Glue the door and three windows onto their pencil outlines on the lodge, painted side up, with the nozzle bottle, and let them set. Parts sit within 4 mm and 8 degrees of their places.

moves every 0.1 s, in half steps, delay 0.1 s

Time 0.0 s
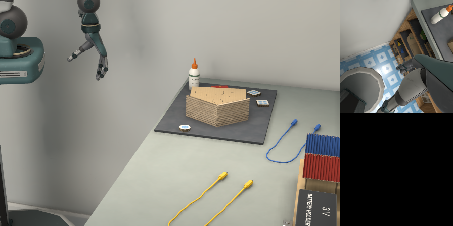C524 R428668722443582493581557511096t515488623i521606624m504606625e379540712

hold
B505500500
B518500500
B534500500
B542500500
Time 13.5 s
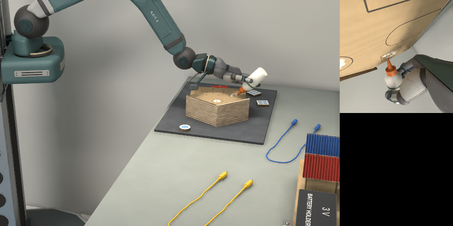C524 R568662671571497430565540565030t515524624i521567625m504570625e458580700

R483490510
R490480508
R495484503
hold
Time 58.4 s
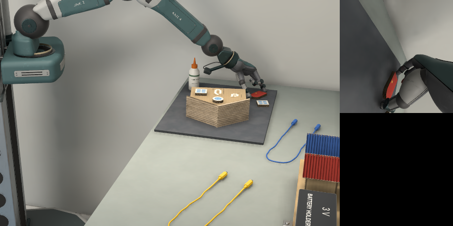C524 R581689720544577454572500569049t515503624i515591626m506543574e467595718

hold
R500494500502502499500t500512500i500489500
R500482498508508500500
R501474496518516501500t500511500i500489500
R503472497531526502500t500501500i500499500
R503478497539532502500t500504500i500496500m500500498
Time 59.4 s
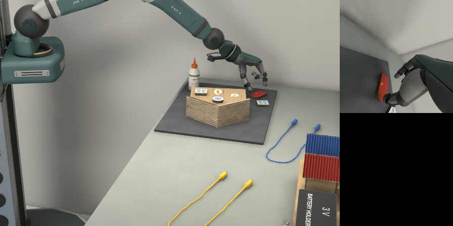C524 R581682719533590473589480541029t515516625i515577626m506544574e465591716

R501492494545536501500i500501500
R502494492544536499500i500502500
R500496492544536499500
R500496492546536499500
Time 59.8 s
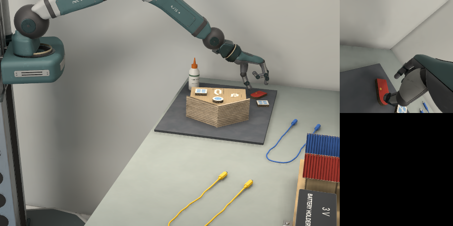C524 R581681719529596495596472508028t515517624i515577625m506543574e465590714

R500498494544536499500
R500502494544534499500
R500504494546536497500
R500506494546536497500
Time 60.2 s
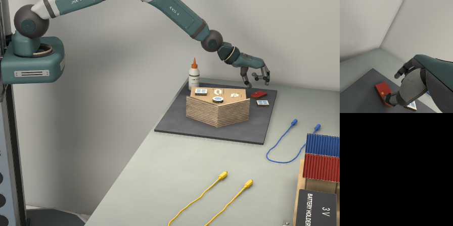C524 R581680718531593518593474475028t515517625i515577625m506543574e465590712

R498510493546534497500
R498514493544532499500
R498518493542530498500
R500522494535526499500
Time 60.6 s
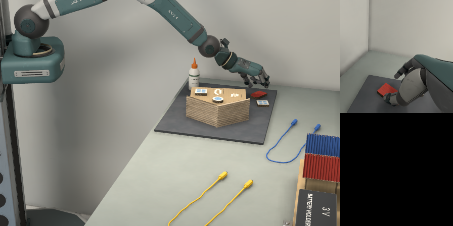C524 R581682718540583539583486446028t515517625i515577625m506543574e465591711

R499526496527520499500
R499524498519514499500
R499522498513508499500
R499520498506504500500
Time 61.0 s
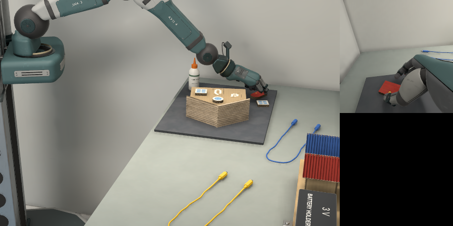C524 R581686717547573549573498432028t515517625i515577625m506543574e466594711

R500514498
R500508500
R500504500500500500500
hold
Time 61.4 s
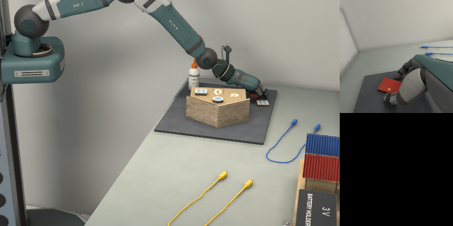C524 R581689717549572550572500430028t515517625i515577625m506543574e467596711

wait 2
Rt499506500i500496500
hold
Ri500495500
Rt499505500i500496500
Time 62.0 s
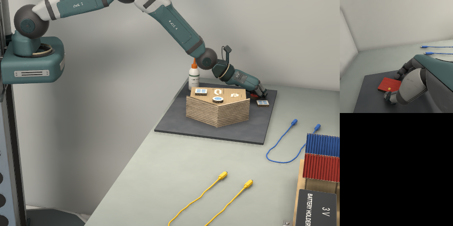C524 R581689717549572550572500430023t516521625i515573625m506543574e467596711

Rt499505500i500496500
Ri500496500
Rt499503499i500498500
Rt499505498i500495499m500500497
R500500500498498501500
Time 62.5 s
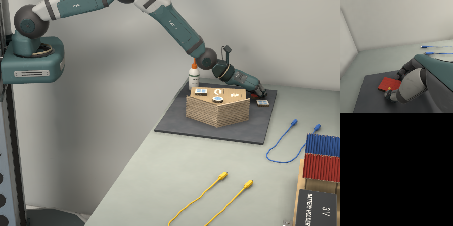C524 R581689717549572550572500430019t516523625i515571625m506543574e467596711

R502500500489492510500t500505499m500500497
R504498501481484518500m500500497
R505496503474478522500m500500497
R507496504469472523500
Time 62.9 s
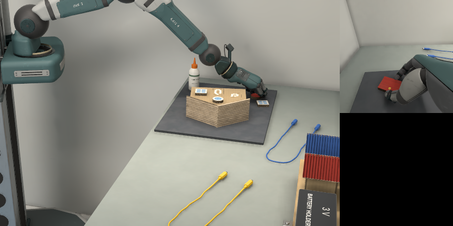C524 R581689717539580546577500436019t516523624i515571625m507543570e467596711

R507498504468468521500
R507498504468468519500
R505498505471466515500
R505500505470464513500
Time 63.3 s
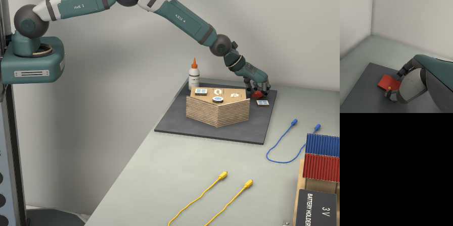C524 R582689718517593533589500455018t517524624i515571625m507543568e468599711

R505500505470462511500
R505500505471462509500
R502500507474464506500
R501498504477468502500
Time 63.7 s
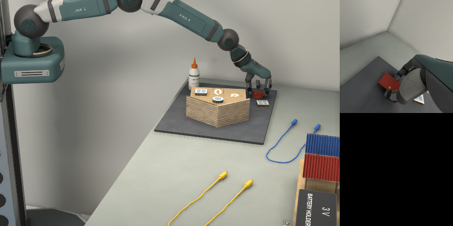C524 R582689718503599514598500481018t517524624i515571625m507543568e470604712

R496484499485480502500t498505499
R488468491
R469446476496500499500
R452432461496500499500
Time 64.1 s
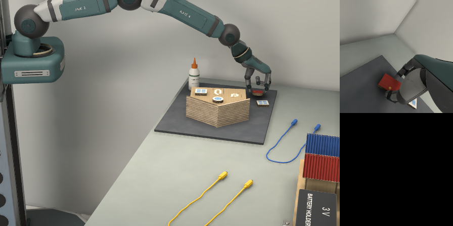C524 R580685717500600505600500493018t515524624i514571625m507543568e469602713

R439426447494500500500
R431434441493500502500
R425444437493500502500
R422452432491500502500
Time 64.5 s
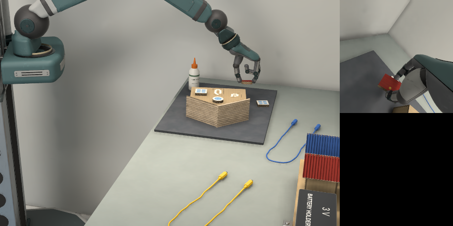C524 R567671706501600501600499493018t515524624i514571625m507543568e460582709

R419464430491500502500t501505499i501494499
R420476428491502502500m500501499
R432490437493502502500t501506499
R445500451495502503500m500500498
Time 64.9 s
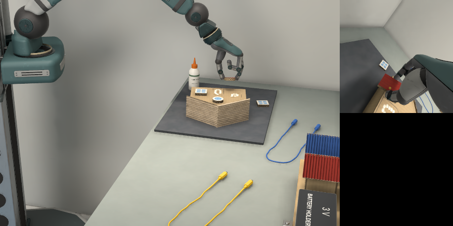C524 R551664692501600495600499492019t515524624i515571625m507544568e448567704

R461510465495502503500t500505499m500500499
R475514475i501495500
R489512487m500500501
Rt501504500
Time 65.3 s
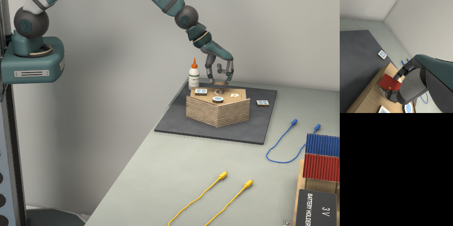C524 R543666685500600492600500491019t515524624i515571626m507544567e444563702

hold
hold
R498508500502504500500
R496518499504506499500
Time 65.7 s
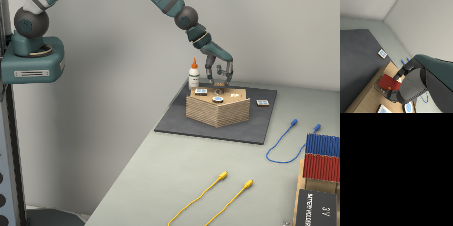C524 R543666685499600492600500491019t516523625i515570626m507544568e444563702

R496520499
R499516498
R501512496
R501508496
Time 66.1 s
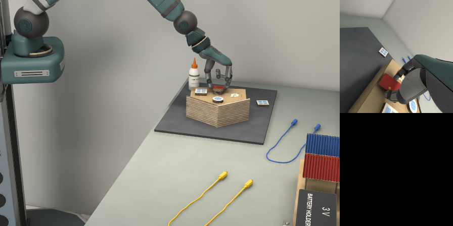C524 R543670685499600494599500489019t516523625i515570626m507544568e445564701

R499506498
R499506498
hold
hold
